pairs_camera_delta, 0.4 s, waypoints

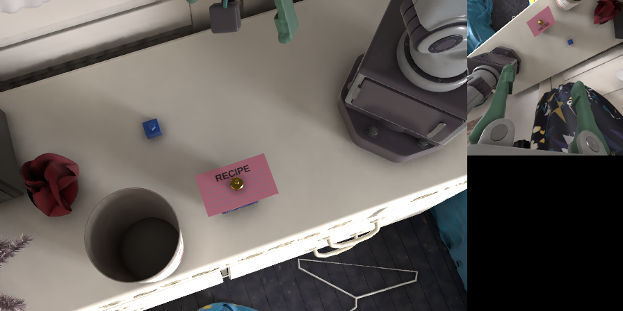R 8 -164 597, 0 28 96, -90 -42 12, 100. Camera 997, 0 -28 -96

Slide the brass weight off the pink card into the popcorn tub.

position x=+10 y=+21 z=+18 rotation rx=+3.0 ry=-2.0 rz=+2.1
